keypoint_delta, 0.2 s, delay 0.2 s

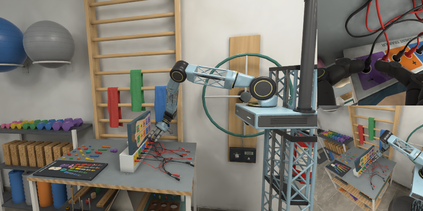R -63 528 1573, -56 76 -31, -6 -42 -91, 17, tips 0 -22 158, 30 113 166, 0 18 161, -30 115 165. Camera 1394, -1 15 99, 100 4 0

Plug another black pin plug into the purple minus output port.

R510506498512506494511509502t500502500i500511492m500500500r500509492
